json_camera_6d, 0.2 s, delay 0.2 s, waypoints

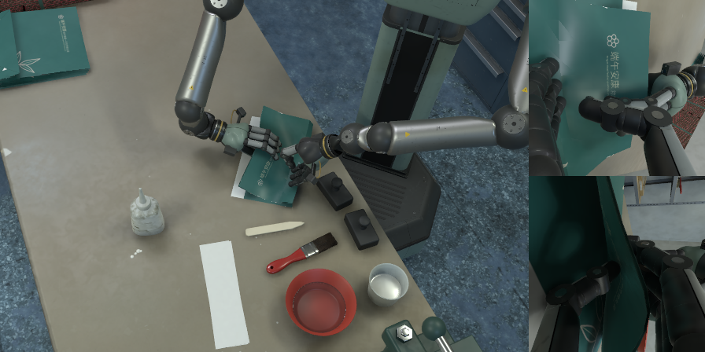R 24 -66 1708, 92 34 20, 35 -46 -81, 0, tips 0 -6 143, 23 10 147, 0 12 145, -23 10 147. L 43 -35 1647, -75 24 62, -63 -54 -56, 26, tips 0 -23 117, 23 -66 149, 0 -67 149, -23 -66 149. Camera 1425, 5 -55 -83
{"right": {"position": [0.024, -0.066, 1.708], "rotation": [0.184, -0.817, 0.547, 0.353, -0.464, -0.812], "gripper": 0.000, "thumb": [0.000, -0.006, 0.143], "index": [0.023, 0.010, 0.147], "middle": [0.000, 0.012, 0.145], "ring": [-0.023, 0.010, 0.147]}, "left": {"position": [0.043, -0.035, 1.647], "rotation": [-0.197, 0.810, -0.553, -0.629, -0.537, -0.562], "gripper": 0.026, "thumb": [0.000, -0.023, 0.117], "index": [0.023, -0.066, 0.149], "middle": [0.000, -0.067, 0.149], "ring": [-0.023, -0.066, 0.149]}}

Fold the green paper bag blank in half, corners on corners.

{"right": {"position": [0.026, -0.064, 1.713], "rotation": [0.179, -0.819, 0.545, 0.397, -0.447, -0.802], "gripper": 0.000, "thumb": [0.000, 0.000, 0.140], "index": [0.023, 0.009, 0.147], "middle": [0.000, -0.002, 0.139], "ring": [-0.023, 0.010, 0.147]}, "left": {"position": [0.050, -0.030, 1.651], "rotation": [-0.198, 0.811, -0.550, -0.635, -0.533, -0.558], "gripper": 0.032, "thumb": [0.000, -0.023, 0.117], "index": [0.023, -0.074, 0.146], "middle": [0.000, -0.074, 0.147], "ring": [-0.023, -0.074, 0.146]}}
